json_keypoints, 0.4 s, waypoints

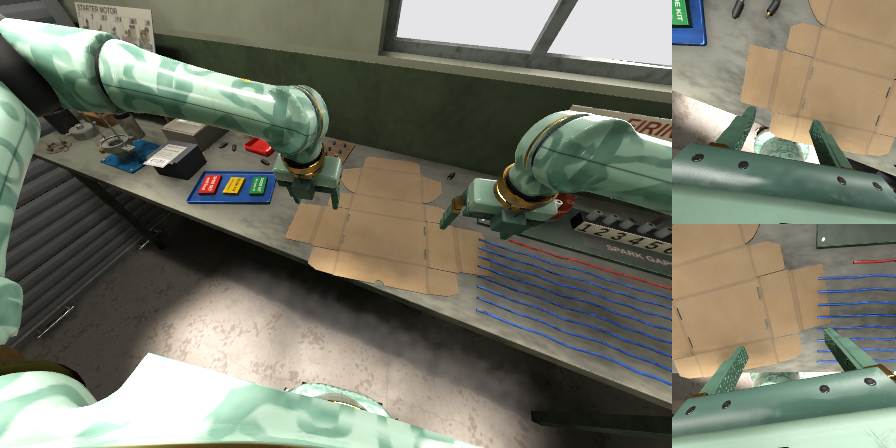R 474 -193 160, 24 0 -97, 0 -100 0, 104. L 478 131 162, 25 -1 -97, 0 -100 1, 74. Base. Camera 152 15 509, 61 13 -78, 22 -98 0
{"right": {"points": [446.2, -193.0, 276.3, 474.6, -131.4, 159.5, 474.2, -255.4, 159.8]}, "left": {"points": [447.5, 131.9, 278.3, 478.0, 83.6, 162.8, 478.2, 177.6, 161.8]}, "base": [0.0, 0.0, 0.000]}

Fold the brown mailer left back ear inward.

{"right": {"points": [493.2, -142.4, 217.9, 510.7, -81.1, 98.8, 510.1, -205.1, 99.4]}, "left": {"points": [527.4, 133.1, 220.4, 557.6, 79.7, 107.1, 557.8, 173.5, 101.8]}, "base": [0.1, 0.0, 0.000]}
